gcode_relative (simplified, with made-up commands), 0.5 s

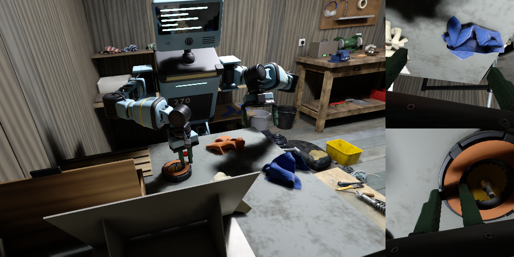R 564 -117 41, -1 5 -100, 28 -96 -5, 25. L 588 195 173, 52 -8 -85, 14 99 -1, 110. Base. Camera 1360 -221 558, -90 16 -42, 20 98 -7

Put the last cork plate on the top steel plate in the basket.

T1 G91 G1 X0.0 Y0.0 Z0.0 A0.0 B0.0 C0.0 S40.1
